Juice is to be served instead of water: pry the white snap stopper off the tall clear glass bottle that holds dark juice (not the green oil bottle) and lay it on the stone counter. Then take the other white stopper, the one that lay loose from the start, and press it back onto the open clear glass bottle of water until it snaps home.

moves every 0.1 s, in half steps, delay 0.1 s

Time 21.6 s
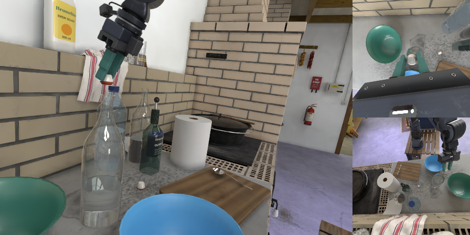C510 R454505382461592508523501597028e598418373

R504528501
R501518501
hold
hold
hold
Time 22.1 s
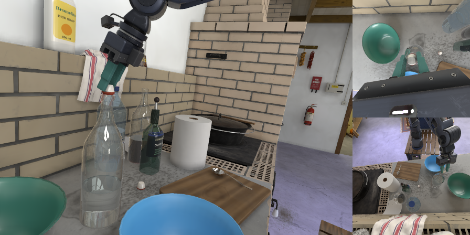C510 R455511383461592508522501597028e598419375

hold
R500504500
R500510500
R500520500499500499500
R501526499
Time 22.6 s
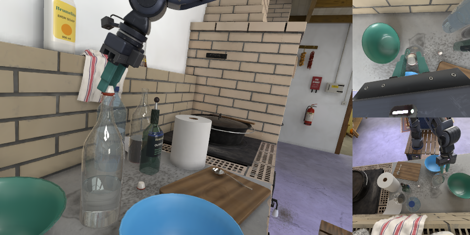C510 R455511383461592508522501597028e597419375

R500534500498500496500
R500542500
R500548500498500493500
R500554500
R500554500
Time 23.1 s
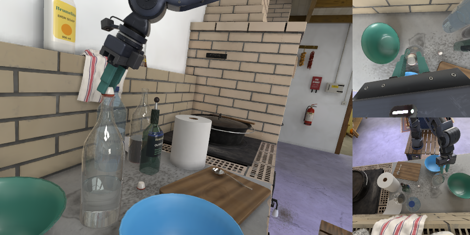C510 R455512383461592508523501597028e597419375

hold
hold
R500546500
R500538500497500497500
R500526500
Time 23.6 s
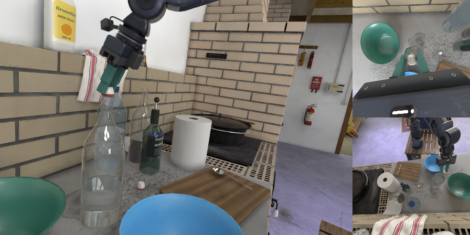C510 R455512383461592509523500597028e597419375

R500514500497500500500
R501506499
R501500499
R501496499
R500494500
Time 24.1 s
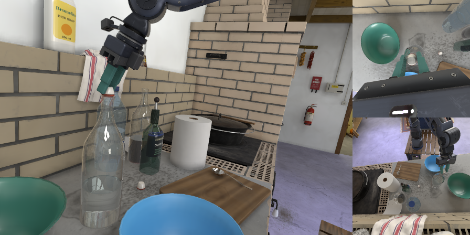C510 R455512383461592508523501597028e597419374

R500492500
hold
hold
R500492500501500501532
hold
